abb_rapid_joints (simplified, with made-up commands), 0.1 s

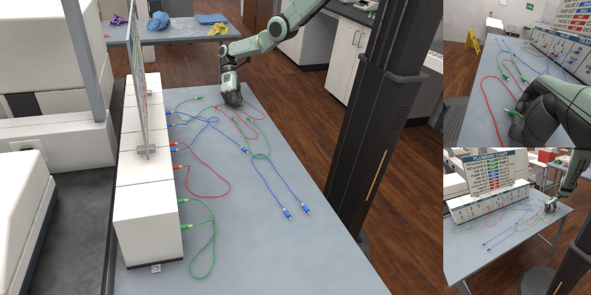R joints 55 35 32 25 -101 -111, 372 -300 0, -32 19 -93, 49 87 1, 0, tips 23 41 128, 25 66 130, 8 52 86, -13 49 76. Torso joints 822. Base. Camera 685 953 680, -15 -80 -58, -98 18 0
MoveAbsJ [55.0,34.7,32.0,25.2,-101.3,-111.1], v10, fine, tool0;
g_MoveTo 0.0;
Set_thumb [22.5,41.2,128.2];
Set_index [24.8,66.5,130.5];
Set_middle [7.8,52.1,85.9];
Set_ring [-13.5,48.6,76.2];
Set_torso [822.2];
Set_base [0.0,0.0,0.0];

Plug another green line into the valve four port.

MoveAbsJ [55.0,33.3,36.1,25.4,-103.7,-109.6], v200, fine, tool0;
g_MoveTo 0.2;
Set_thumb [23.2,49.7,124.9];
Set_index [26.5,58.7,126.1];
Set_middle [7.8,52.1,81.9];
Set_ring [-13.5,48.6,73.7];
